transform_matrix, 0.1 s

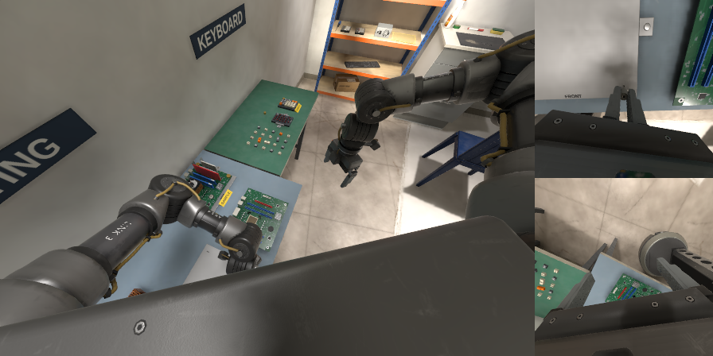R 441 -339 272, 0 0 -100, -99 -13 0, 110. L 204 41 47, 0 0 -100, 64 -77 0, 12. Base. Camera 119 -15 814, 53 -11 -84, -20 -98 0
right matrix: 0.132 -0.991 0.000 0.441 -0.991 -0.132 -0.004 -0.339 0.004 0.000 -1.000 0.272; gripper: 0.110
left matrix: 0.767 0.641 0.005 0.204 0.641 -0.767 0.001 0.041 0.004 0.002 -1.000 0.047; gripper: 0.012
base: 0.000 0.000 0.000

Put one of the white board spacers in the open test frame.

left matrix: 0.768 0.641 0.005 0.204 0.641 -0.768 0.001 0.042 0.005 0.002 -1.000 0.042; gripper: 0.000
